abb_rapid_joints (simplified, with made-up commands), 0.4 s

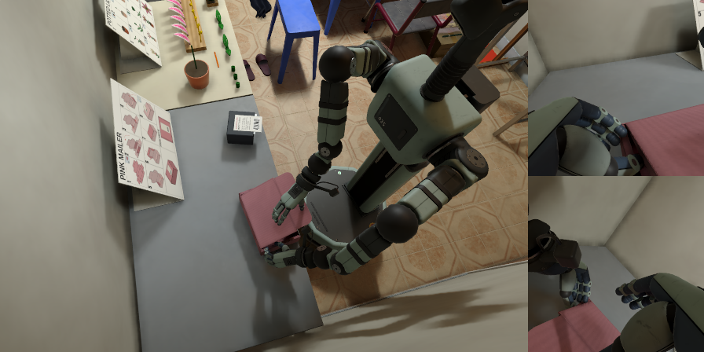R joints 128 -12 40 107 27 29 20, 507 83 184, 16 28 -95, 97 14 21, 81, tips 13 -11 103, 18 89 104, 3 90 105, -10 90 102. L joints 106 10 -4 87 -38 20 9, 593 139 83, 8 -64 -76, -99 -11 -2, 24, tips 16 -21 105, 18 -57 105, 4 -57 105, -11 -58 102. Torso joints 778. Base. Camera 752 297 1161, -21 -35 -91, -90 43 4
T_ROB_R: MoveAbsJ [127.9,-11.8,40.3,107.0,27.4,28.9,19.7], v10, fine, tool0;
T_ROB_R: g_MoveTo 80.6;
T_ROB_R: Set_thumb [13.0,-10.8,103.1];
T_ROB_R: Set_index [17.5,89.1,104.2];
T_ROB_R: Set_middle [3.0,89.6,105.5];
T_ROB_R: Set_ring [-10.5,89.9,102.2];
T_ROB_L: MoveAbsJ [106.3,10.4,-3.7,87.1,-37.6,20.3,8.7], v10, fine, tool0;
T_ROB_L: g_MoveTo 24.0;
T_ROB_L: Set_thumb [15.9,-20.8,104.9];
T_ROB_L: Set_index [17.9,-57.4,104.9];
T_ROB_L: Set_middle [3.6,-57.4,105.4];
T_ROB_L: Set_ring [-10.7,-58.0,102.0];
Set_torso [778.0];
Set_base [0.0,0.0,0.0];

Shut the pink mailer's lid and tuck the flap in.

T_ROB_R: MoveAbsJ [108.2,-12.2,45.2,107.2,43.9,53.8,19.8], v200, fine, tool0;
T_ROB_R: Set_thumb [13.0,-12.6,102.7];
T_ROB_R: Set_index [17.5,89.2,104.5];
T_ROB_R: Set_middle [3.0,89.8,105.4];
T_ROB_R: Set_ring [-10.4,89.9,102.2];
T_ROB_L: MoveAbsJ [105.5,10.2,-3.6,86.4,-37.4,19.8,8.6], v10, fine, tool0;
T_ROB_L: g_MoveTo 23.6;
T_ROB_L: Set_thumb [5.8,-21.9,103.5];
T_ROB_L: Set_index [17.3,-57.5,105.2];
T_ROB_L: Set_middle [4.0,-57.7,106.2];
T_ROB_L: Set_ring [-9.9,-57.6,101.7];
